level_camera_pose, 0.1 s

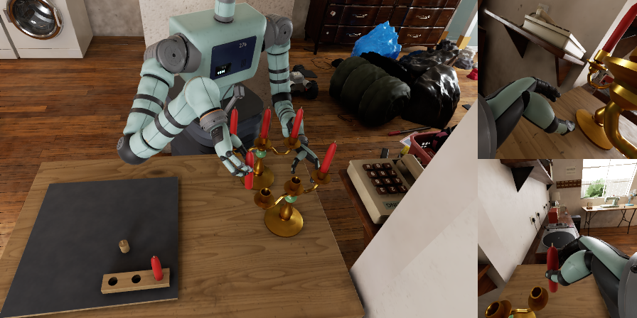R 59 503 481, 73 66 -16, -20 -1 -98, 12, tips 13 25 104, 18 50 105, 3 50 105. L 265 726 669, -40 29 -87, -91 0 42, 53, tips 13 -6 104, 18 -71 106, 3 -72 106. Base. Camera 790, 5 71 71, 100 -7 0
R515626370573566484480499402012t500500500i500500500m500500500 L566682417460529413409500542053t500500500i500500500m500500500 B500500500

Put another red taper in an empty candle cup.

R527625374575566495494500400000t501509498i500494498m500497499
